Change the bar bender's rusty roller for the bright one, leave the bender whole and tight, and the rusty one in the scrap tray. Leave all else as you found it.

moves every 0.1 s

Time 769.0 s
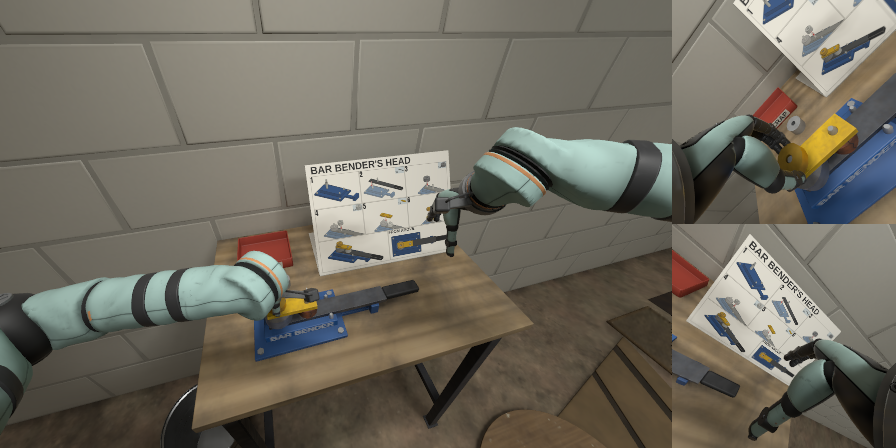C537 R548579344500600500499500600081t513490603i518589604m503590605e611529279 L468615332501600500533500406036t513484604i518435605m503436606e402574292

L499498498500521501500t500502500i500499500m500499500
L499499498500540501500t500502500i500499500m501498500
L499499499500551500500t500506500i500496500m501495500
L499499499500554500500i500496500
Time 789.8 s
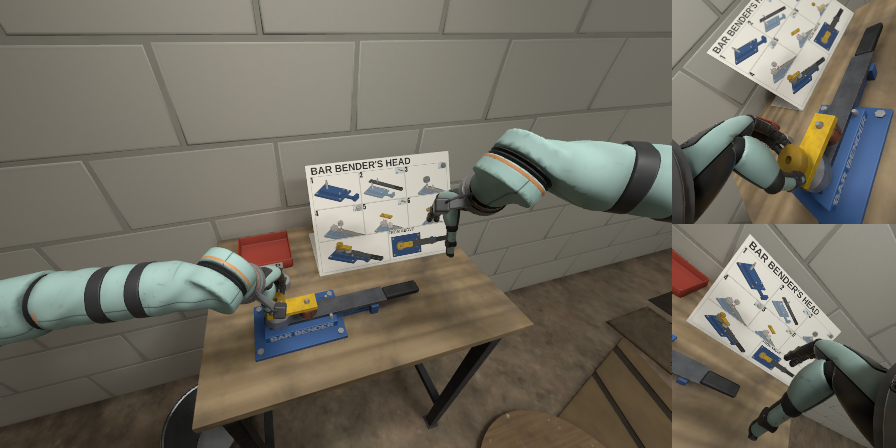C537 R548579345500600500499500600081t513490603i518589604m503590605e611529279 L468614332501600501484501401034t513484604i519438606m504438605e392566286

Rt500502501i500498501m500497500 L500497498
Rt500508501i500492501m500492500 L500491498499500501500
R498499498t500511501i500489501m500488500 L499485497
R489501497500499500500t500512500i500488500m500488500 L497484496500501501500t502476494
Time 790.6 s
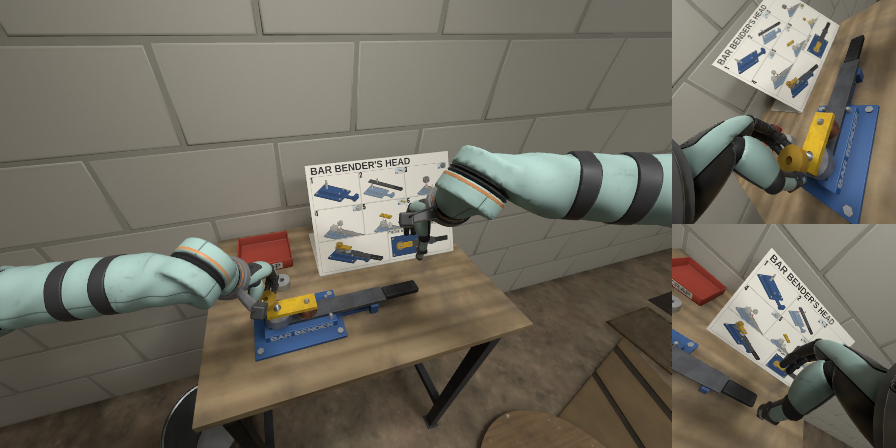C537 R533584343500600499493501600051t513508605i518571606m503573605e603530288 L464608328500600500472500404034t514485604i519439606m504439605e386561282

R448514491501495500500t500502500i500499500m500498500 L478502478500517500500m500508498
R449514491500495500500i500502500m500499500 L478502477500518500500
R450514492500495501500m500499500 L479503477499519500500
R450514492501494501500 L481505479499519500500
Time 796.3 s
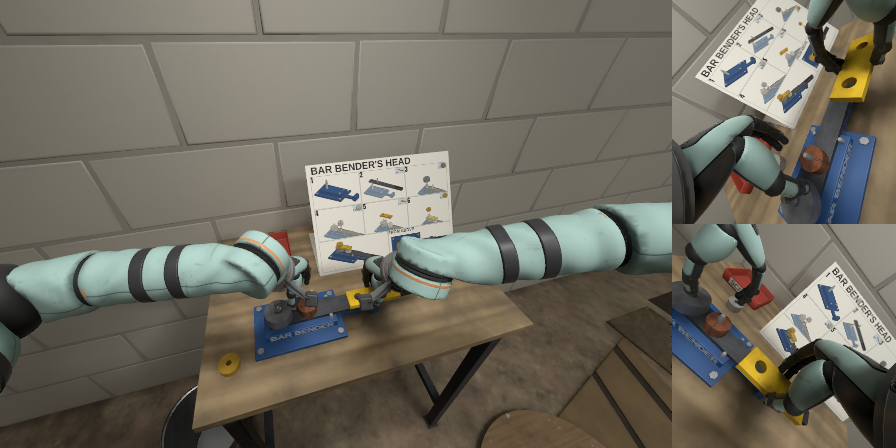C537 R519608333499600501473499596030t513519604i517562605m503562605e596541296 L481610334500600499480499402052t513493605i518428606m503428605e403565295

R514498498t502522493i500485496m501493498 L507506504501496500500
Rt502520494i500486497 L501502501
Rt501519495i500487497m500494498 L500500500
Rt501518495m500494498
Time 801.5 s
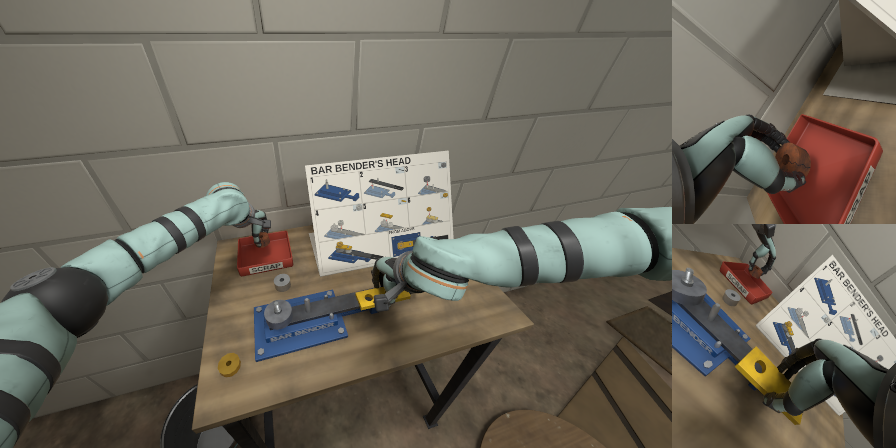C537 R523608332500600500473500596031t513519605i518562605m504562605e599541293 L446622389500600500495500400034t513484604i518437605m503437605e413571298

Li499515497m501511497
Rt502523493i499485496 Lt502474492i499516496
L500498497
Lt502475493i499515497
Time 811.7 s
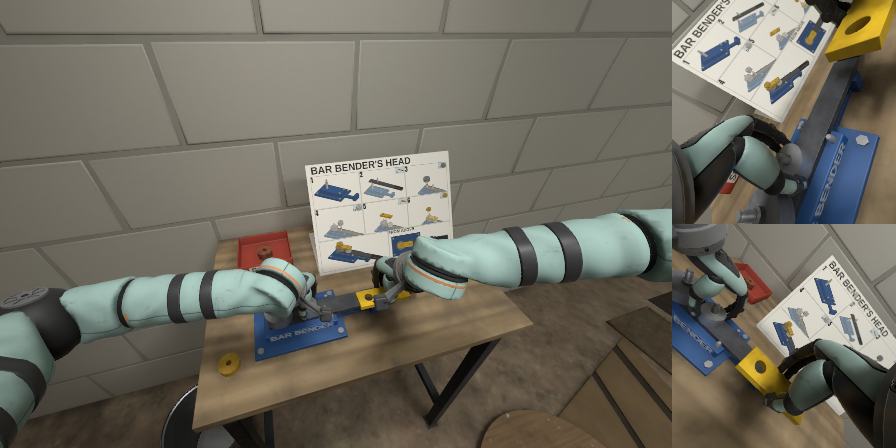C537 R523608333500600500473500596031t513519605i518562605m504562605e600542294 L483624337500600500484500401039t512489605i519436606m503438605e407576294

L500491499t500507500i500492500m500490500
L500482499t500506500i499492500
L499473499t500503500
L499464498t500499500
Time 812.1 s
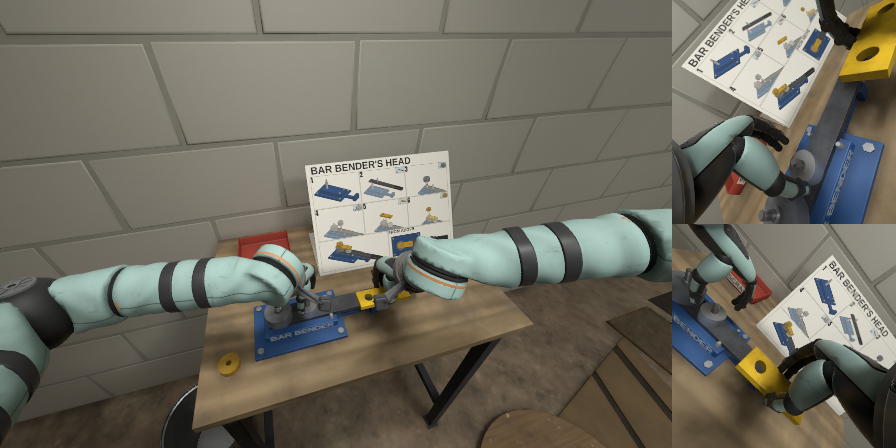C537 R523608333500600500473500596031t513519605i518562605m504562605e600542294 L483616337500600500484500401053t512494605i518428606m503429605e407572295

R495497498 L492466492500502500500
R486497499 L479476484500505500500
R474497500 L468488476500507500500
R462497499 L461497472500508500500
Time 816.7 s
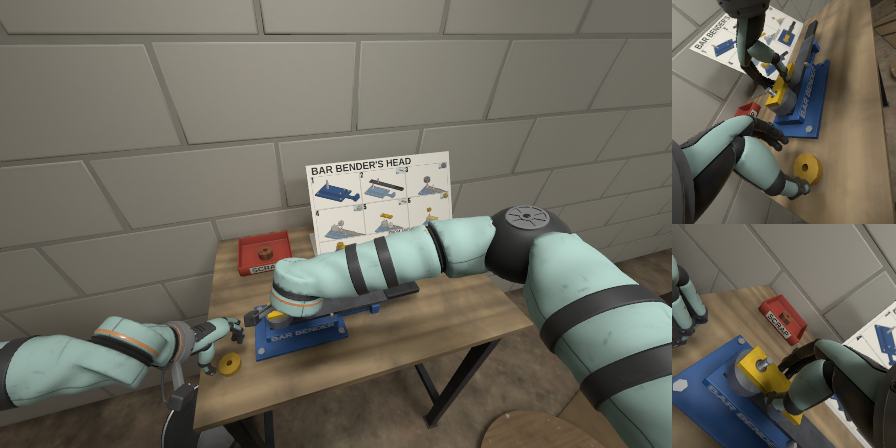C537 R476620334500600501471500596031t514520604i518563605m503563605e554553307 L447626310500600500458500409052t512493605i518428606m503428605e371565258

R501497498i500501500m500501500 L500520498t500495500i500505500m500506500
Rt500499500i500501500m500501500 L500520498t500490500i500511500m500511500
R501496498t500498500i500502500m500502500 L501514498t500495500i500503500m500502500
R501496499t500497500i500502500m500502500 L501506499t501481496i500511498m500506498
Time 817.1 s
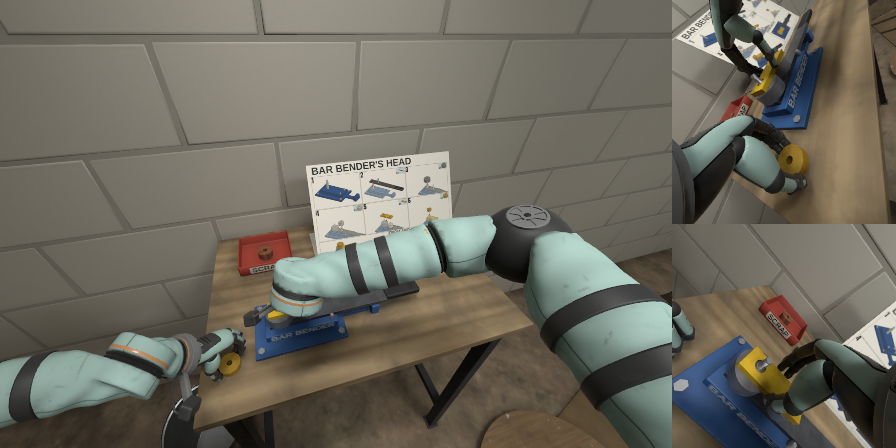C537 R476619334500600500470500596035t514518605i518565606m503565605e555552307 L447635310500600500458500409039t512487605i518435606m503435606e372571258

R501491499t500492500i500506500m500506500 Lt500496499i500504499m500502499
R501483499i500505500m500505500 Lt502482496i499514497m501509498
R505474499t499494500 Lt503468489i499524494m501513497
R511468499t499492500i500507500m500507500 Lt504461484i499528491m501515496
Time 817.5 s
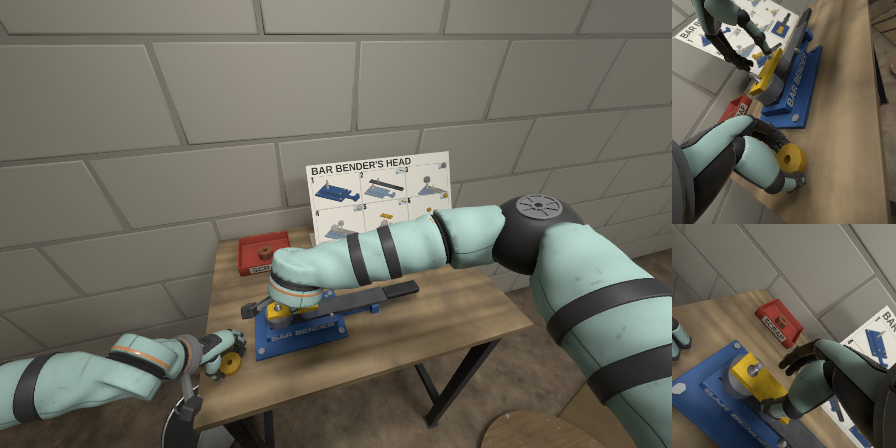C537 R477613334500600501470499596048t513510605i518571606m503570605e556548307 L447636310500600500458500409034t513484604i518437605m503437605e372571258

R522472499t499488500i500511500m501512500 L501493499i499526491
R538483499t500489500i500509500m501509500 L501483499t504463485i499525492
R548491499e546496494 L501470499t503468488i499522493m500513496
R551495498499501500500 L501458499t503474492i499518495m500510497
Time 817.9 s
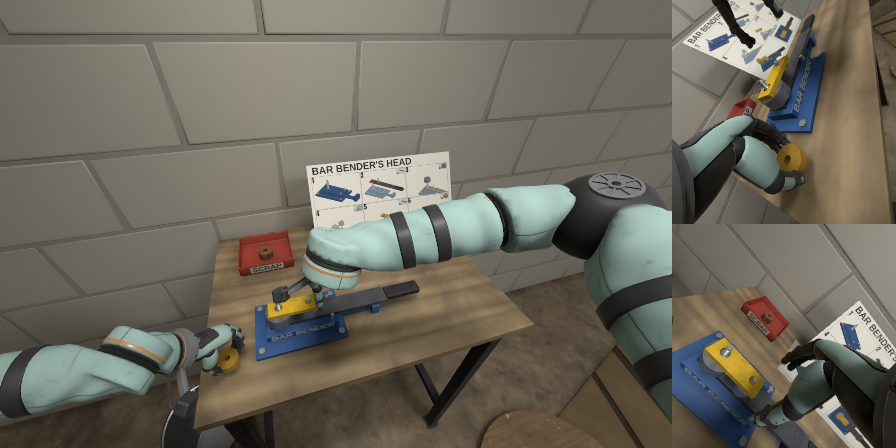C537 R491605334500600501470499595070t513499605i518581606m504581605e571542306 L447629310500600500458500409033t512484604i519438605m503437605e372567258

R551495498 L502451499t502481495i498513497m500508498
R551495498 L501449499t502486497i499510498m501506499
R551495499500501500500 L506458504500497500500t501490498i499507499m501504499
R551496499 L514473513500491500500t500491499i500506499
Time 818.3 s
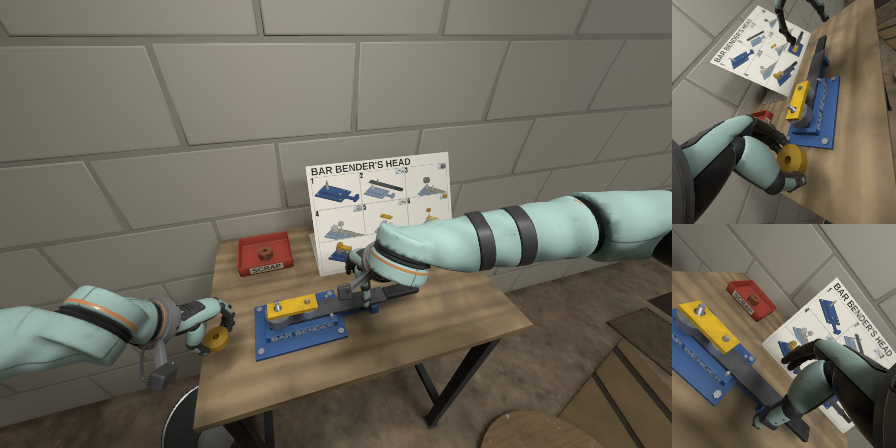C537 R513603334499600501471499596071t513498605i518581606m504581605e592540299 L447609311500600500460500408035t513485604i518438605m503437605e371554259

R550496499499501499500 L521486520500486500500t500489498i499507499
R549496499499501499500 L524495523500484500500t501482497i499511498m500506499
R543496499 L525498524500483500500t502474493i499516496m500508498
R532496498500501500500 L526499523501482501500t502472491i499518495m500510497
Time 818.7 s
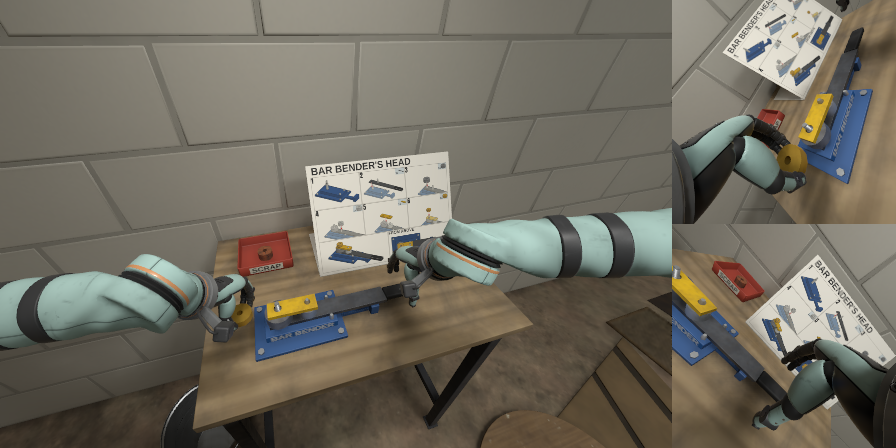C537 R534602334500600500472500596071t513498605i518581606m504581605e608538286 L457606321501600499482499402034t513485604i518438605m503437605e381560276

R519497498 L525499523501483501500t502473492
R507498499 L524500523501483500500t502475493m501510497
R501498499 L519504518501486500500t501477494i500516496
L512509511501492500500t501479495i500514497m501508498
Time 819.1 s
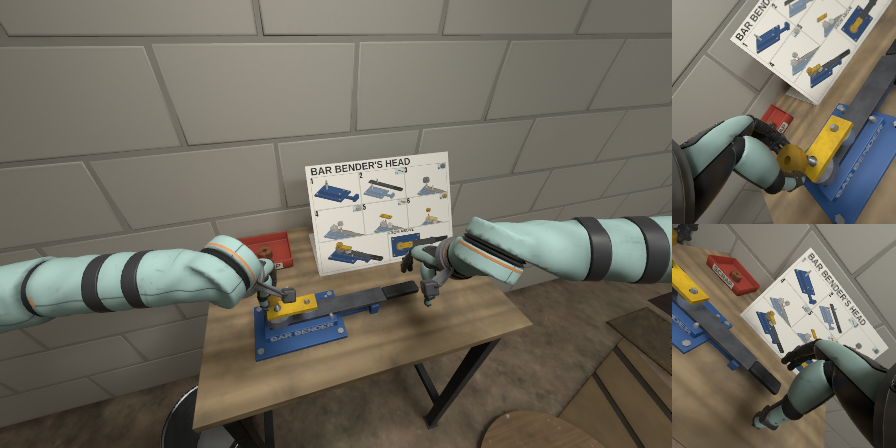C537 R539601334499600500473500596071t513498605i518581606m504581605e612538283 L467608331500600500507500400034t513484604i518438605m503438605e395563290

L505509504t501482496i500512497m501507498
L501504500501499500500t500484497i499511498
Lt500486497i499510498m501506498
Li499509499m501506499
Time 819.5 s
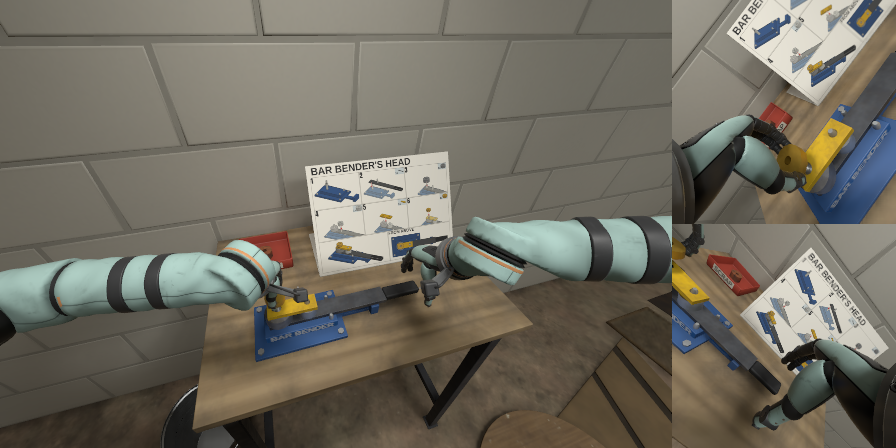C537 R539601334500600500473500596071t513498605i518581606m504581605e612538283 L468611333500600500510500400035t512485605i518438605m503438605e398565291

Lt501485497i499510498
Lt501480495i499512497m500507498
Li499513497m500508498
R499499499 L499498498
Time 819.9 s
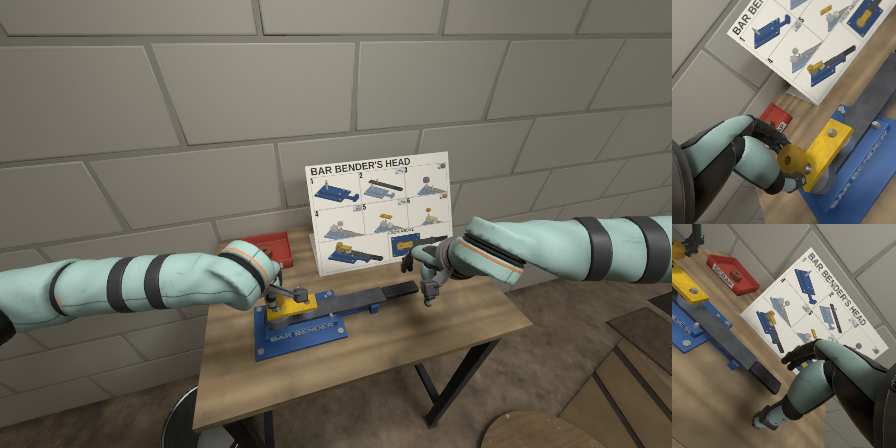C537 R539601334500600500473500596071t513498605i518581606m504581605e612538283 L468611333500600500510500400034t512485604i518438605m503438606e397565291

Lt502479495i499513497
hold
hold
L500499499t501480496
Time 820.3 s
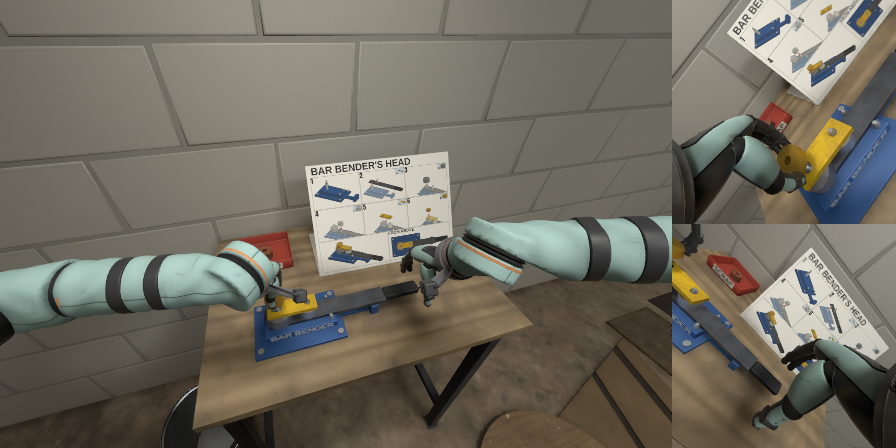C537 R538602334500600500473500596071t513498605i518581606m504581605e612538283 L468611333500600500510500400034t513485604i518438605m503438606e397565291

L499501500
L499503500t501481496i499512498
L500504499
L500504499t501483497i500511498m501507498
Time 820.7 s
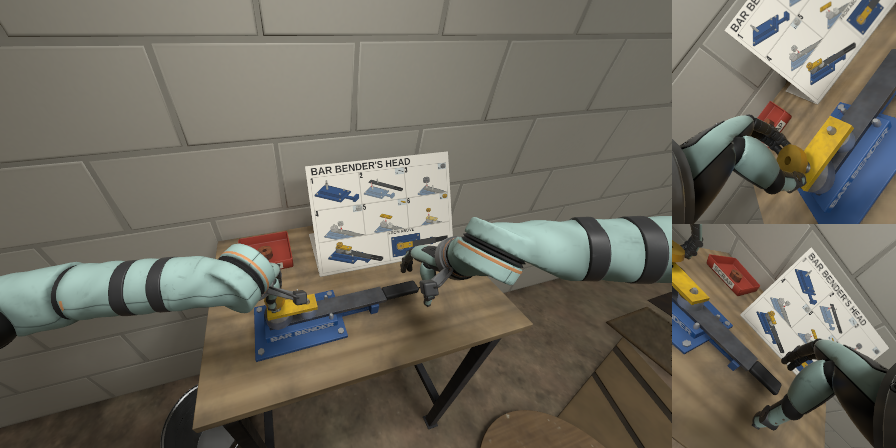C537 R538602334500600500473500596071t513498605i518581606m504581605e612538283 L468613333500600501510501400034t512485604i517438606m503438606e397566291

L500504499t501484497i500510498m501506498
L500504499t501485497i500509498
R499498499 L500504499i499509498
L499503499
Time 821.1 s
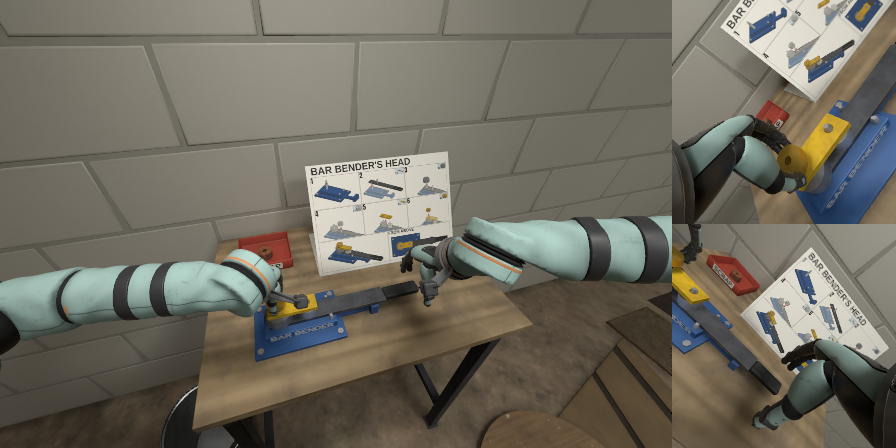C537 R538601334500600500473500596071t513498605i518581606m504581605e612538283 L468615333500600500510500400035t513486605i518438606m504438605e397568291

L499501499t501483497i499510498
Lt501481496i499511498
Lt501479495i499512497m500507498
hold
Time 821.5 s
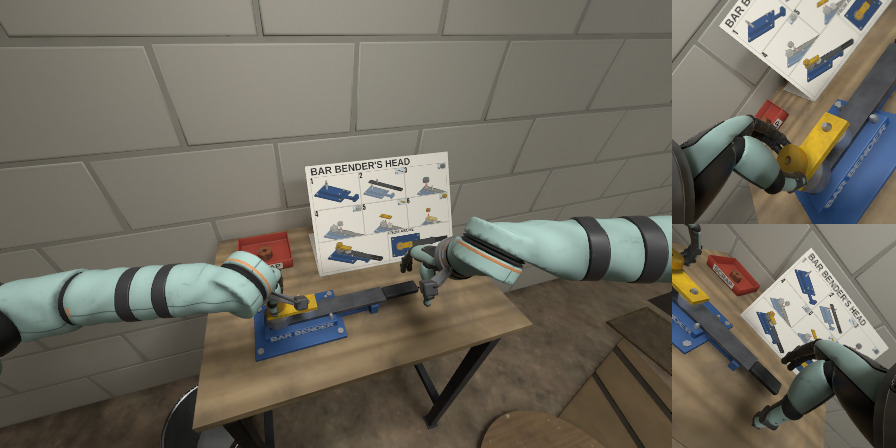C537 R538601334500600500473500596071t513498605i518581606m504581605e611538283 L468616333500600500509500400034t513485604i518438605m503438605e397568291

L499499499500504500500t501481496
L499499499500518500500t500482497i499510498
L499499499499533500500t500483497m500506499
L499500498499545500500t500484497
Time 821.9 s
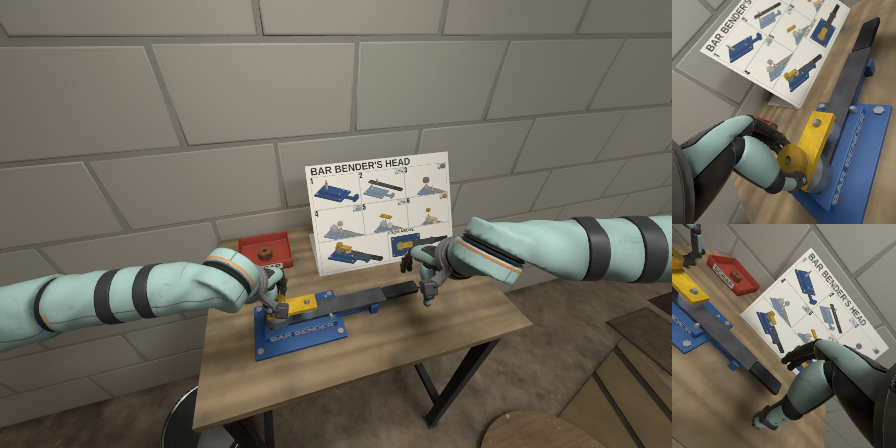C537 R538601334499600500473500596071t513498605i518581606m504581605e611538283 L468616333499600499474499403034t514485605i518438605m503438605e393568287

L499500498500553499500i500509498
L498500499500555499500t499486497
L498500499500554499500m501506498
L499499500500554499500i499510498
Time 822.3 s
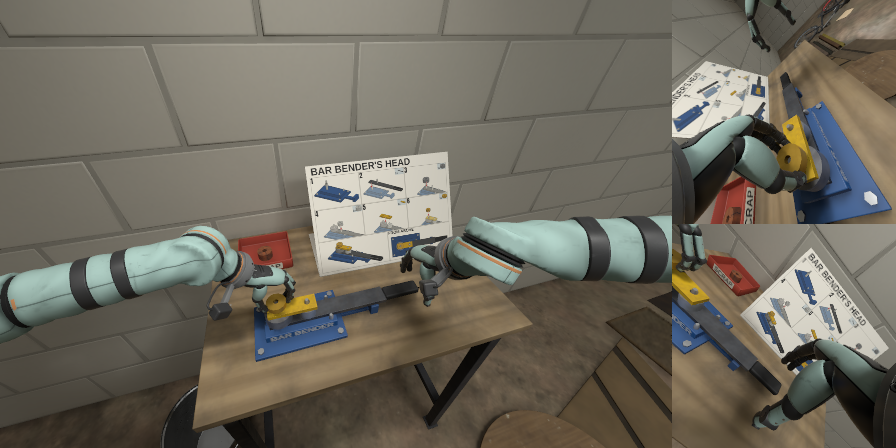C537 R538601334499600500473500596071t513498605i518581606m504581605e612538283 L468616333499600500412499453034t514485604i518437605m503437605e386566282

L499499500500555499500t499484497i499511498m501507498
L499499500500555499500t499481496i499513497m501508498
L499499500500554499500t499485497i499510498m500506499
L500500500500548500500t500496500i500503500m500502500
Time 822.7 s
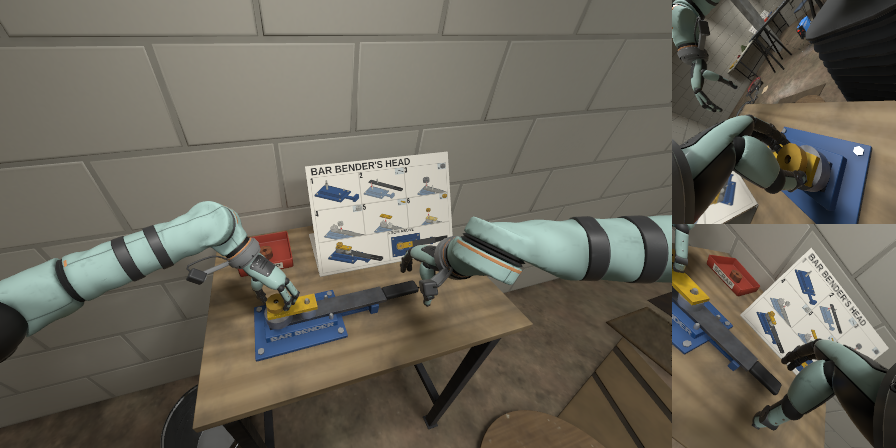C537 R538601334500600500473500596071t513498605i518581606m504581605e612538283 L468616333500600500405500532035t514484604i518437605m503437605e395570289

L500499500500535500500t500501500i500499500m500499500
L500499500500503500500t499502500i500499500
L500500499500472501500t499502500i500499500m500498500
L499499498500455501500t499503500i500498500m500497500
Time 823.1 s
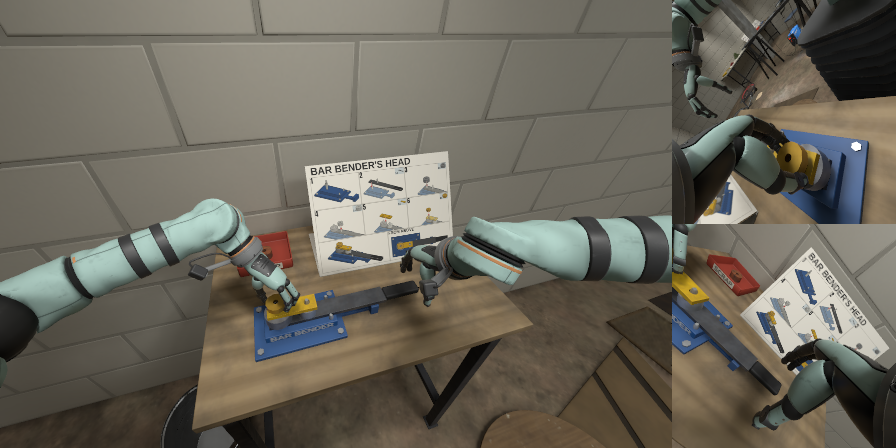C537 R538601334500600500473500596071t513498605i518581606m504581605e612538283 L468616333499600500403499523039t514487605i518435606m503436605e397570290

L499498498500448500500t500504500i500496500m500495500
L499498498501446499500t499503500
L500498498501446499500
L501498498500446499500
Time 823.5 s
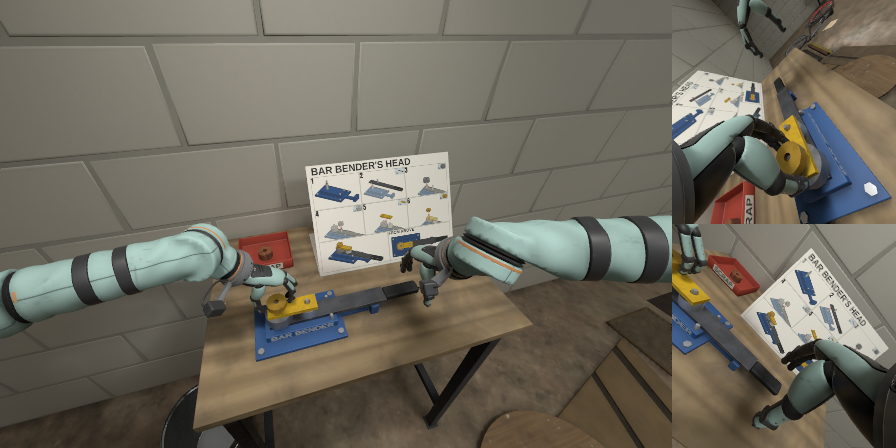C537 R538601334500600500473500596071t513498605i518581606m504581605e612538283 L468616333499600499417499444046t513490605i518431606m503431605e387565282

L502499498500446499500
L501498499501445500500
L501497500502445500500t499496500i500503500m500504500
L501497500502445500500t499494500i500505500m500505500
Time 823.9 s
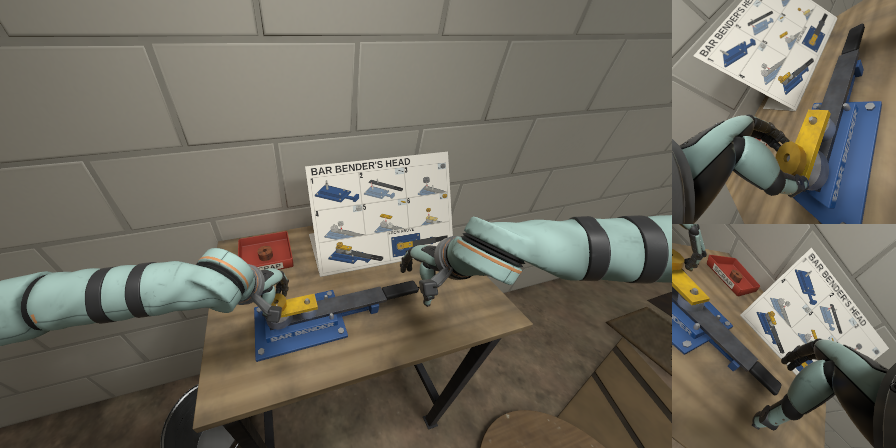C537 R538601334500600500473500596071t513498605i518581606m504581605e612538283 L468616333501600499485499401043t513489605i518432606m503433605e391566286

L501497499501446501500m500505500
L501497499501451501500t500495500i499505500m500505500
L501497499501465501500t501492499i499506499m500503499
L500498499501497502500t503476493i499516496m500507497
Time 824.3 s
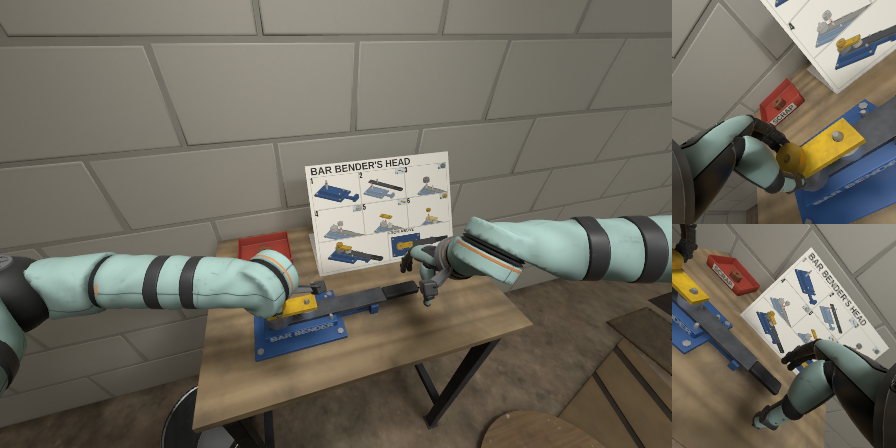C537 R538601334500600500473500596071t513498605i518581606m504581605e611538283 L468616332501600500542500409036t511485605i518436605m503437605e404563296

L500498499500528501500t505463485i499524492m500512495
L499498499500545500500t505465486i500523493m501511496e468510478
L499498499500552500500t504467488m501512497
L500498499500554500500t503471491i499521495m501511498
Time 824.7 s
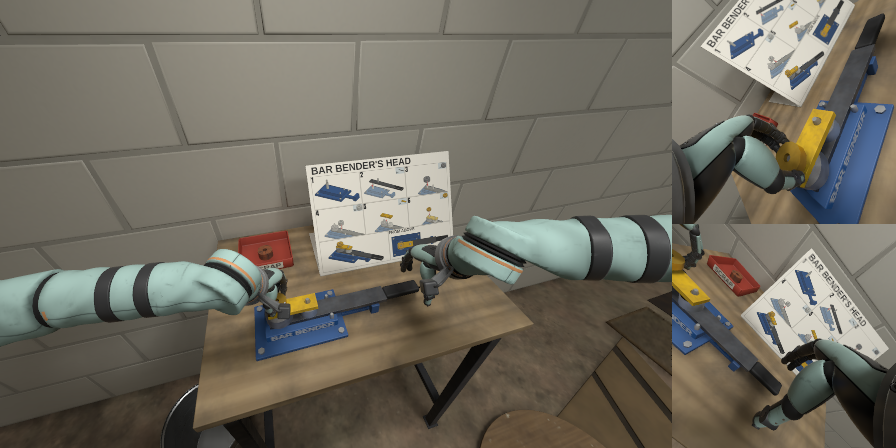C537 R538601334500600500473500596071t513498605i518581606m504581605e612538283 L468616332499600499476499403033t512483604i519437605m503437605e393566288

L501498499500555500500t502477493i498517496m500509498
L500498498500555499500t502482496i499513498m500506499
L500498499500554499500t501487497i500510498m501505499
L500498500500554499500t501491498i500508499m501504499
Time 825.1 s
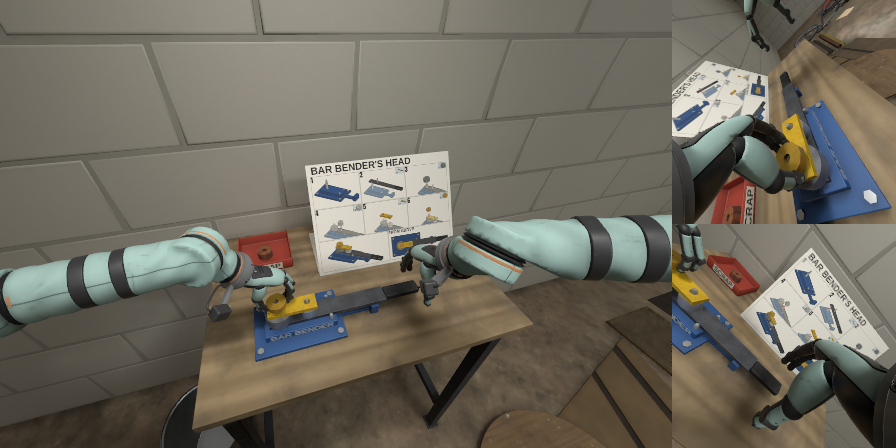C537 R538601334500600500473500596071t513498605i518581606m504581605e612538283 L468616332499600500412499453034t513484604i518436605m503437605e386564282

L500498499499554499500t500493499i500506499m501503499
L501498499499554499500
L501498499499553500500t500494499i500505499m500503499
L501498498500548500500t500498500i500501500m500501500
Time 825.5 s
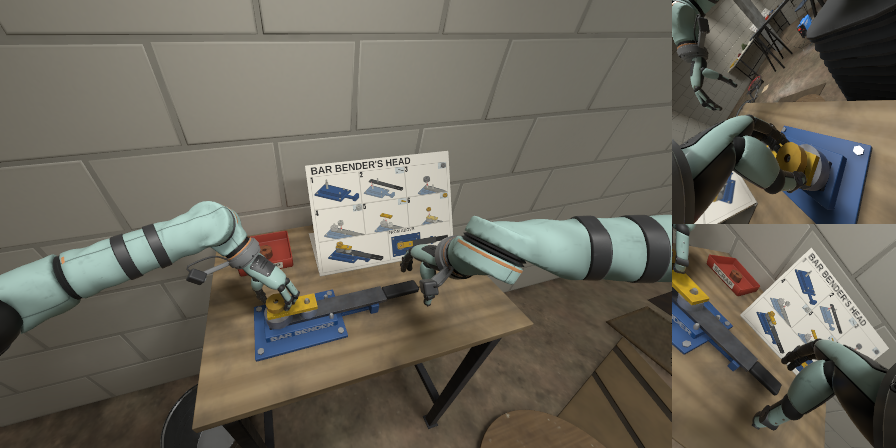C537 R538601333500600500473500596071t513498605i518581606m504581605e612538283 L468616332500600500405500531036t513485604i518436605m503437605e395568289

L501498498500536500500t501500500i500499500m500499500
L500498498500504500500t500501500i500498500m500498500
L500498498500472501500t500501500i500498500m500497500
L499498498500455501500t500501500i500497500m500497500
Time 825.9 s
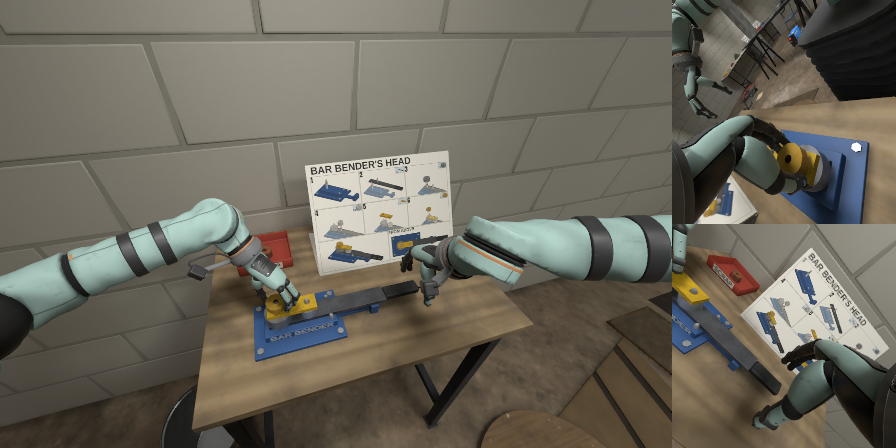C537 R538601333500600500473500596071t513498605i518581606m504581605e612538282 L468616332500600500403500523040t513488605i518434605m503435605e396569290

L499499498500448500500t500504500i500495500m500495500
L499499499500445500500i500497500
L500498499500446500500t500503500
L501498498501447500500t500501500
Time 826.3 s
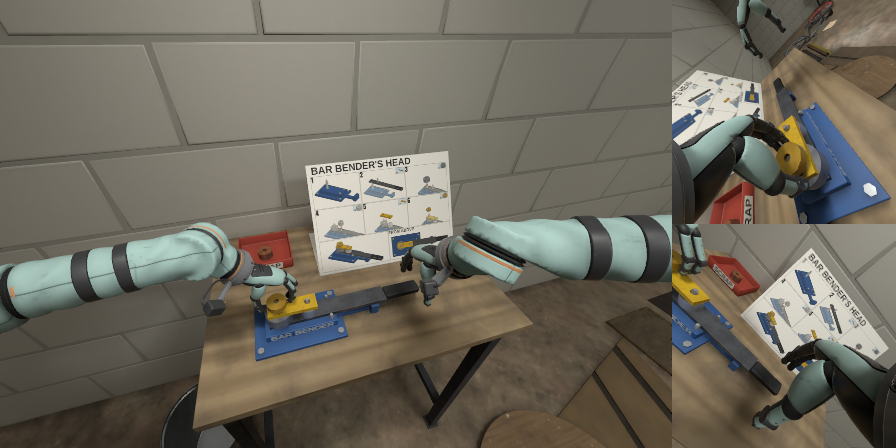C537 R538601334500600500473500596071t513498605i518581606m504581605e612538283 L468616332498600499417498445047t513491605i518431605m503431605e387563283

L501499498501447500500
L501498499501447499500
L501497500502446499500t500497500i500503500m500503500
L501498500502444500500t500495500i500505500m500505500
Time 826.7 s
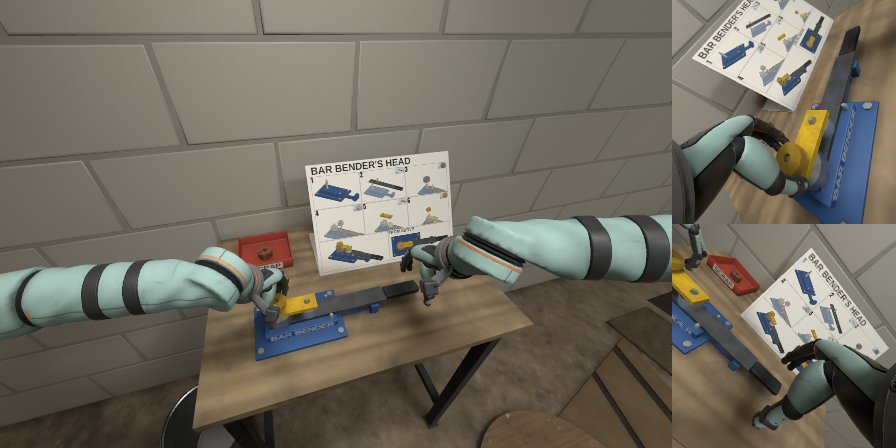C537 R538601334500600500473500596071t513498605i518581606m504581605e612538283 L468616332501600499483499401045t513490605i518432605m503432605e391563286

L501498500501445501500i500505500m500505500
L501497500501451501500t500496500i500505500m500505500
L501497499502462501500t500496500i500505500m500504500
L500497499501493502500t499500500i500501500m500501500
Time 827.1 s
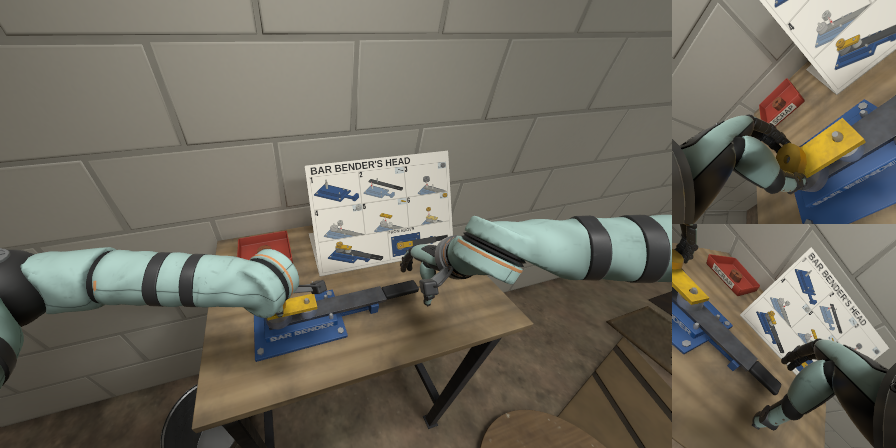C537 R538601333499600500473500596071t513498605i518581606m504581605e611538282 L468616332501600500543500410037t513486605i518436606m503436606e404561296

L499498498500525501500t501485497i499510498m500505498
L498499498500544500500t503470491i499520495m501511497
L498499498501552500500t503463486i499525492m501513496
L499498499501554500500t502468488i499522493
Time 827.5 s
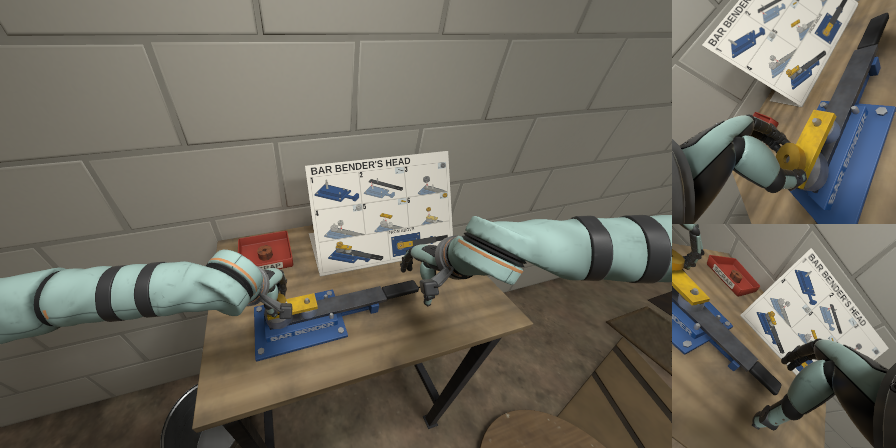C537 R538601334500600500473500596071t513498605i518581606m504581605e612538283 L468616332499600499478499403033t515483604i518437605m503437605e394565288

L499499499500555500500t500470490i499522494
L499499499500555499500t500475492i499518495m500511497
L499498499500554499500t499481495i499514497m500508498
L499498500500554499500t499486497i499511498m501507499
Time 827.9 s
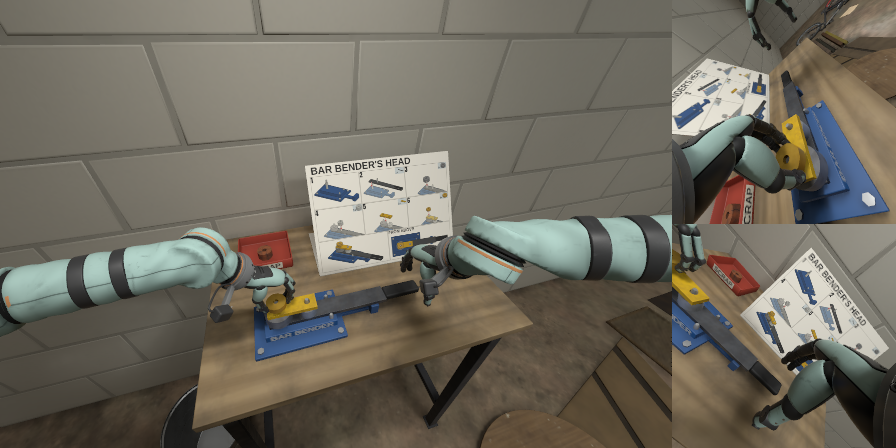C537 R538601334500600500473500596071t513498605i518581606m504581605e612538283 L468616332499600500413499451034t514483604i518437605m503437605e386563282

L499498501500554499500t498490498i499508499m501505499
L500498500500555499500t498493499i499506499m501504499
L500499500499554499500t498495499i499504499m500503499
L500498500499549500500t500498500i500502500m500501500
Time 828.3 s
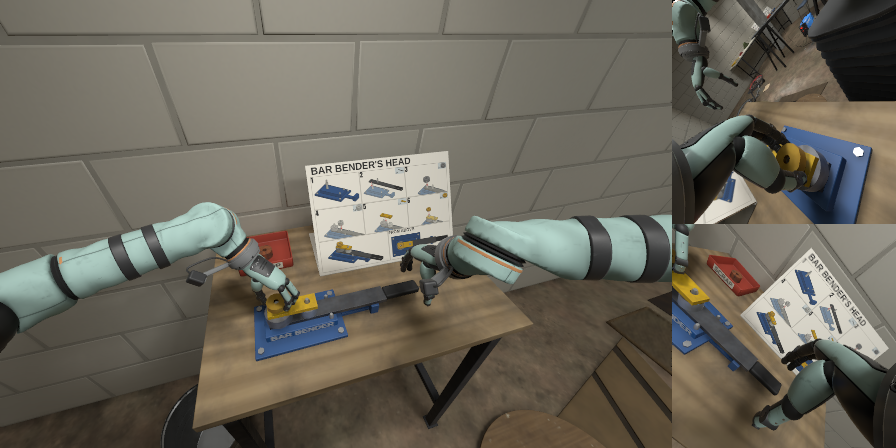C537 R538601334500600500473500596071t513498605i518581606m504581605e612538283 L468616332500600500405500530035t514485605i518436605m503437605e395568289

L501498500500541500500t500499500i501500500m500499500
L501498499500524500500t500501500i500499500m500499500
Lt499501500i500498500m500498500
Lt499502500i500498500m500497500
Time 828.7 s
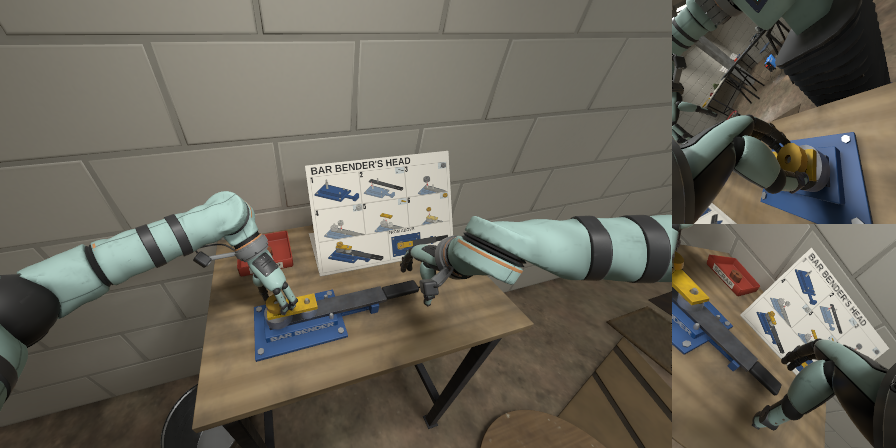C537 R538601333500600500473500596071t513498605i518581606m504581605e612538283 L468616332501600500417501556039t515487605i518435606m503435605e402568293

Lt498506500i500495500m500494500
Li500496500m500496500
Lt498503500
R500499499 L500499499500498500500t499500500
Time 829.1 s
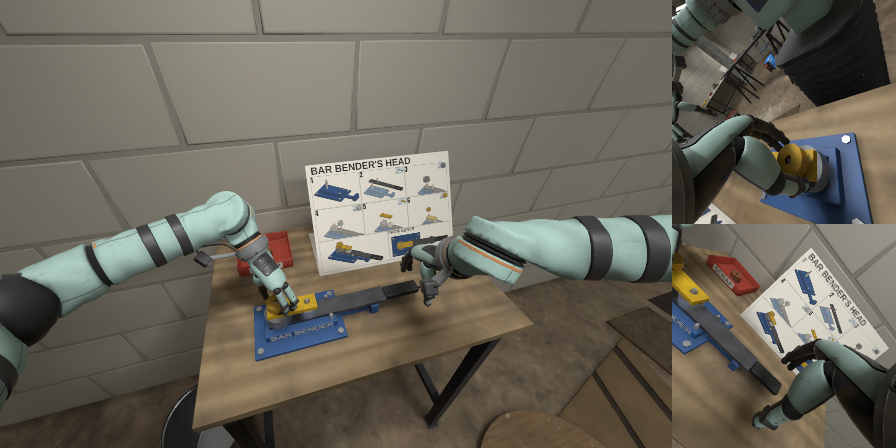C537 R538601334500600500473500596071t513498605i518581606m504581605e612538283 L468616332500600500417500556048t513492605i518431606m503431605e402568294

L500499499500483500500
L499498499500466501500i499500500
L499498498500455500500
L499499498501449500500
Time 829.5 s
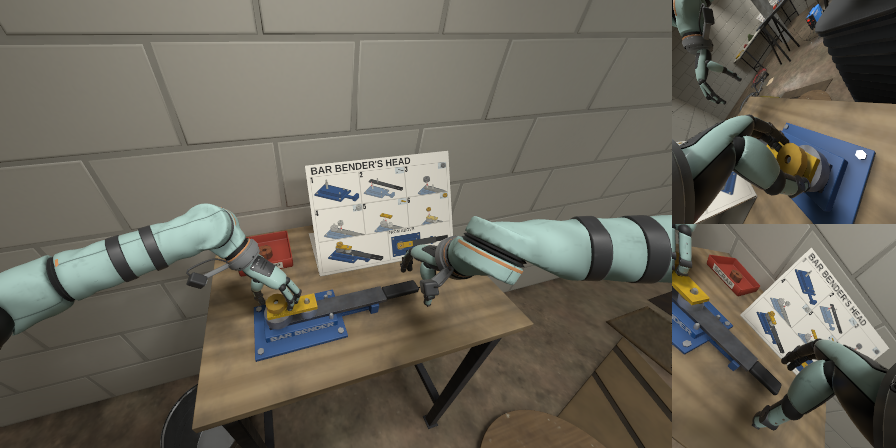C537 R538601333500600500473500596071t513498605i518581606m504581605e612538283 L468616332499600500400499505048t513491605i517431606m503431605e394568288

L499499499501446500500
L500498499501446499500
L501498498501447499500
L501498498500448499500
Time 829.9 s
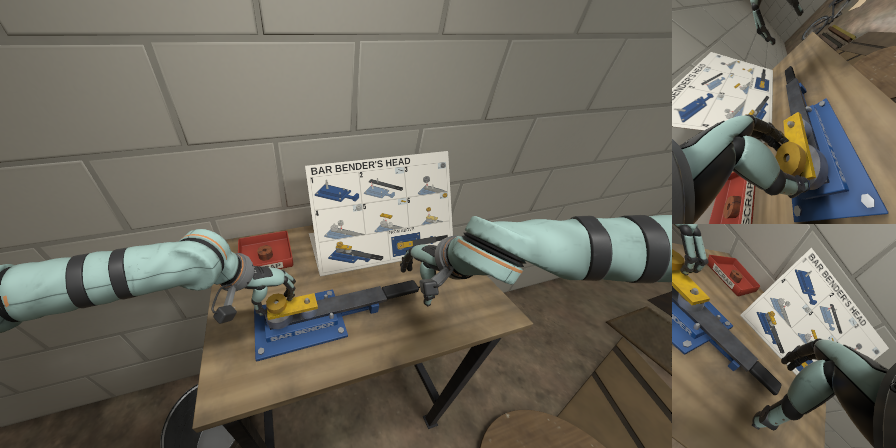C537 R538601334500600500473500596071t513498605i518581606m504581605e612538283 L468616332499600499428498431048t513491605i517431606m503431605e387561282

L501498499501447499500
L501498500502445500500t500499500i500502500m500503500
L501497500502445500500t500496500i500504500m500505500
L501497500501446500500i500505500m500505500e537495528
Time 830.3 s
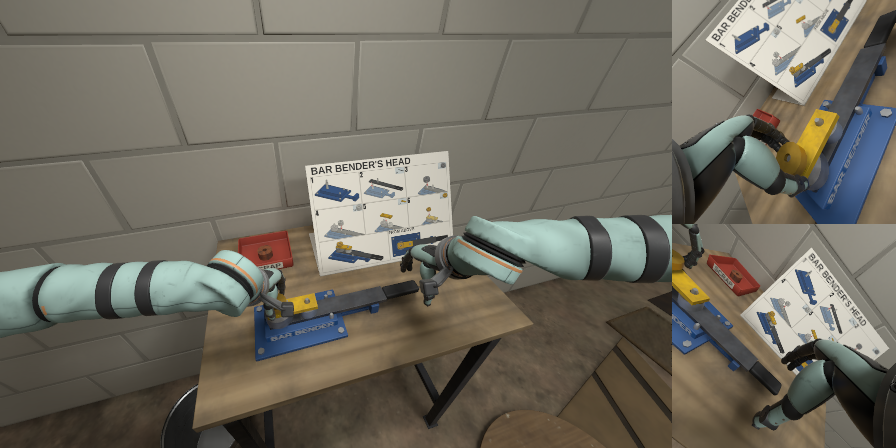C537 R538601334500600500473500596071t513498605i518581606m504581605e612538283 L468616332501600499502499400043t513489605i517433606m503434605e394563289

L501498500501451501500t500496500i500505500m500505500
L501497499501460502500t500496500i500502500m500504500
L500498499501490502500t500496500i500499500
L500498499500523501500t500495499i500504499m500502499
